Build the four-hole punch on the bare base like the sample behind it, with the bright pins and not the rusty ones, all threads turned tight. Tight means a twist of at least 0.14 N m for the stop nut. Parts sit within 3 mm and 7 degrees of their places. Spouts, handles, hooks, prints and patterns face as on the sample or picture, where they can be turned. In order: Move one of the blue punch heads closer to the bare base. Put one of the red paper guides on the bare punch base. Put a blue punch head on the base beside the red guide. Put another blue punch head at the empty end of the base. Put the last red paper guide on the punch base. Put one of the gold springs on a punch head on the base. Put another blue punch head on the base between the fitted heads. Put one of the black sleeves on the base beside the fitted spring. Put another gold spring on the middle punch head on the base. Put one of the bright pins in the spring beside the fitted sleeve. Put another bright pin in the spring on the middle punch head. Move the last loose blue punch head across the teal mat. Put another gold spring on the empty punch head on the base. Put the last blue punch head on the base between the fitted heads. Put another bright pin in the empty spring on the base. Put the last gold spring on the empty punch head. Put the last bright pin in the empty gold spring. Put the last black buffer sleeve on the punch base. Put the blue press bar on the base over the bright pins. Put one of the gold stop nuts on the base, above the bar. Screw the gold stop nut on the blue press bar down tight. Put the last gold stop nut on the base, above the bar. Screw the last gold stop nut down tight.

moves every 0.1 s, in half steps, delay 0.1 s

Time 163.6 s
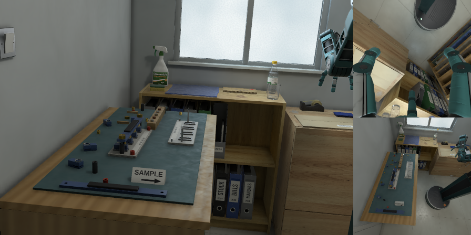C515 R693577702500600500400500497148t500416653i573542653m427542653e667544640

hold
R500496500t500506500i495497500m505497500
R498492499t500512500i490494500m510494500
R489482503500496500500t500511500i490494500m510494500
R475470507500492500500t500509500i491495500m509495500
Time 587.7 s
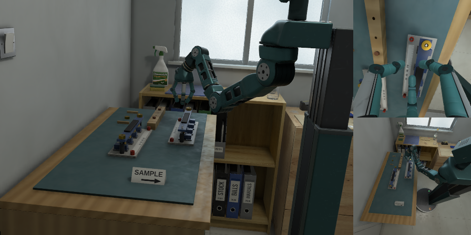C515 R505600690496600501589504454036t500473652i522513652m477513652e546591640

R445492407501478504500
R448492406501478504500
R448492404502478507500
R452492401502478507500
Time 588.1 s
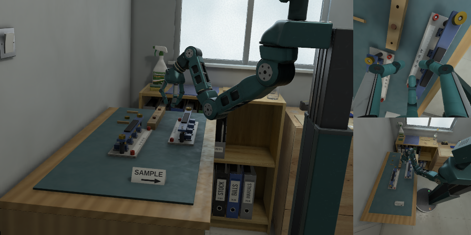C515 R493598670491600502595509469036t500473652i522513652m477513652e539595631

R458492401502476507500
R460494401500476506500
R462496400500476506500
R465496399502474507500
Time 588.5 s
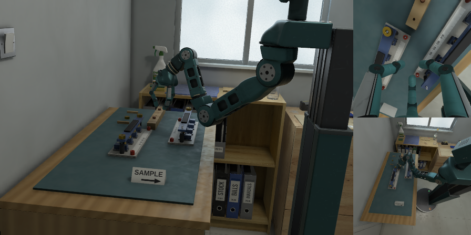C515 R484597648486599502598514486036t500473652i522513652m477513652e534599621

R467496397501474509500
R472496395501474509500
R475498394502474507500
R476498396500474506500
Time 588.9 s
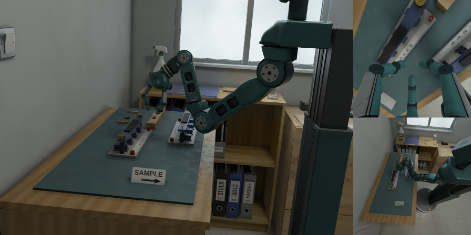C515 R477596626480598501598520506036t500473652i522513652m477513652e530603610

R481498395500474506500
R483498394500474506500
R487500393501472504500
R489500394501472504500
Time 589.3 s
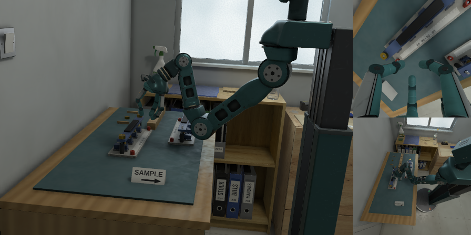C515 R472596603476597498594524525036t500473652i522513652m477513652e527605598

R492500393501472504500
R496502392501472503500
R498504392502472501500
R503504392500474500500
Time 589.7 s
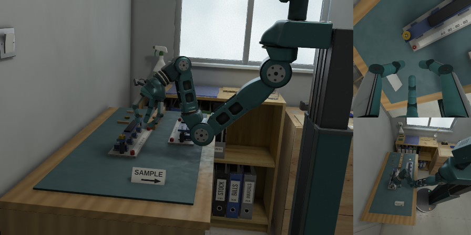C515 R471596580474596494586526544036t500473652i522513652m477513652e525606586

R504504392501474498500
R508504394503472499500
R511504392503472499500
R515506393503474499500
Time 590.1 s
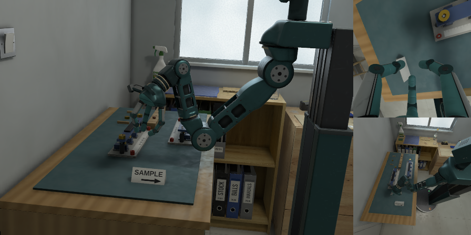C515 R472597556477597491575524561036t500473652i522513652m477513652e525606572

R518506395505474497500
R520506397505474497500
R521506408504476499500
R518506424503480499500
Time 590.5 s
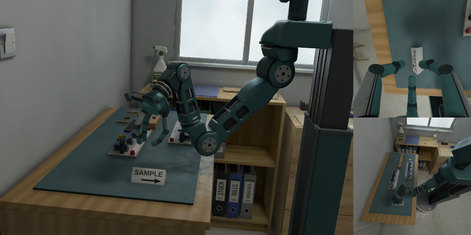C515 R476598534480598491563520575036t500473652i522513652m477513652e526605560

R513504452503488499500
R506502475500494500500
R503502490
hold
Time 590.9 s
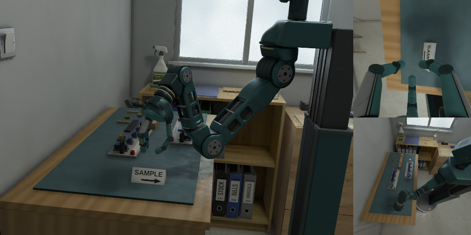C515 R479599525481598491556519580036t500473652i522513652m477513652e527605556

R499500502500500500500
hold
hold
B499500496
B496500490
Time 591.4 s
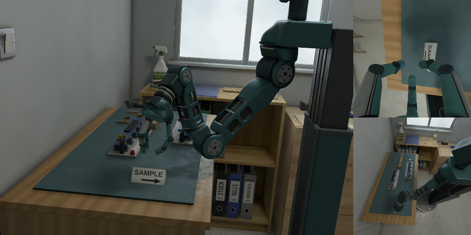C515 R479599525481598491556519580036t500473652i522513652m477513652e527605556

B493500483
B491500476
B489500469
B486500462
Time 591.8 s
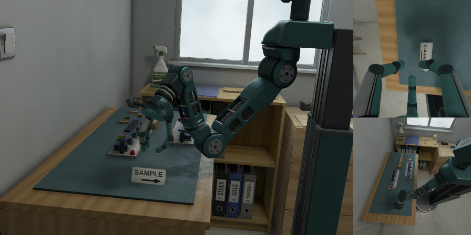C515 R479599531481598492561519577036t500473652i522513652m477513652e530605560

R499500502 B483501456
B481501450
B479501445
R502498501 B478501440
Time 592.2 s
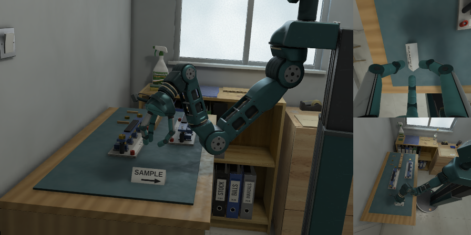C515 R481599547480598494571519568036t500473652i522513652m477513652e536605570

B476502435
B474502430
B472502428
B471502425
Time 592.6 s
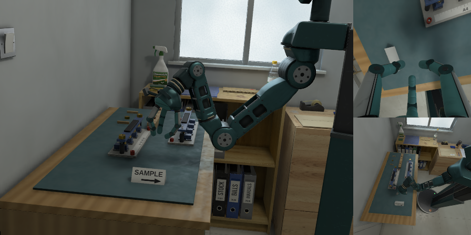C515 R488599570479598498583519553036t500473652i522513652m477513652e547605581

B470502421
R500500500 B469503418
B468503416
B468503416
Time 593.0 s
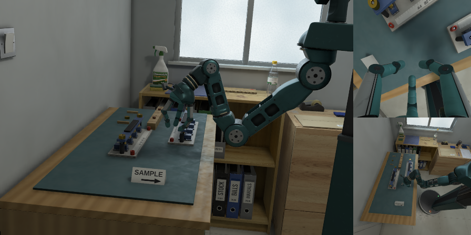C515 R503599595479598503593519531036t500473652i522513652m477513652e563605592

B468503417
B468503416
B468503417
B469503418
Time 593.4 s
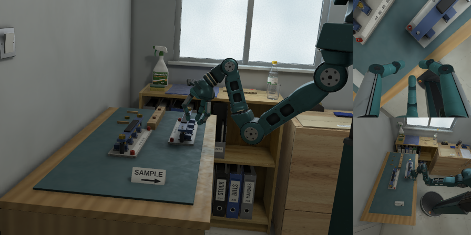C515 R525599616481598508598519507036t500473652i522513652m477513652e582605598

B469503420
B470503422
B471503425
B473503429
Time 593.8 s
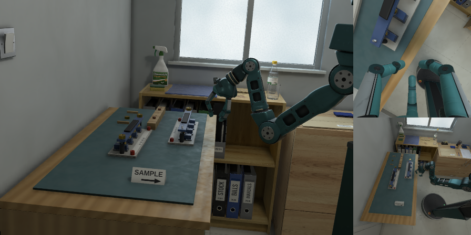C515 R550599630483598513597519483036t500473652i522513652m477513652e601605599

B474502433
B476502437
B478502440
B480502445
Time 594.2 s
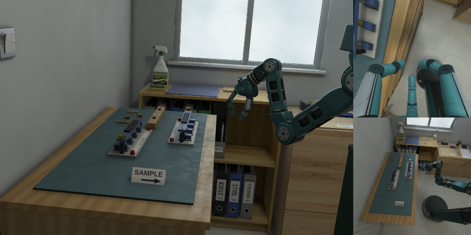C515 R573599637486598516591519463036t500473652i522513652m477513652e616605597

B482502452
R498500499 B484502458
B486502463
B488501469
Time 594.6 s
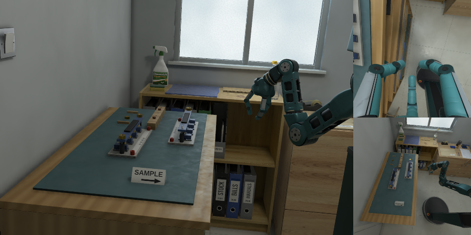C515 R589599639489598518585519451036t500473652i522513652m477513652e625605593

B491501477
B494501483
R497502501 B497501489
hold
